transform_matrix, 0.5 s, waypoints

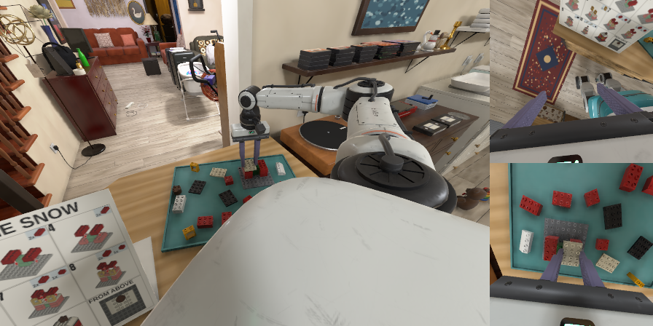R 370 -559 73, 0 0 -100, 75 66 0, 40. L 269 258 382, 0 0 -100, 0 -100 0, 128. Base. Head -60 40. Camera 112 -74 533, 38 -66 -65, -87 -50 0
right matrix: -0.663 0.749 0.002 0.370 0.749 0.663 0.001 -0.559 0.000 0.002 -1.000 0.073; gripper: 0.040
left matrix: 1.000 0.000 0.000 0.269 0.000 -1.000 0.000 0.258 0.000 0.000 -1.000 0.382; gripper: 0.128
base: 0.000 0.000 0.000
head: -1.051 0.701

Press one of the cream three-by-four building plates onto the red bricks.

right matrix: -0.662 0.749 -0.004 0.370 0.749 0.662 -0.010 -0.558 -0.005 -0.009 -1.000 0.056; gripper: 0.029
left matrix: 1.000 0.000 0.000 0.268 0.000 -1.000 0.000 0.259 0.000 0.000 -1.000 0.382
head: -1.049 0.701
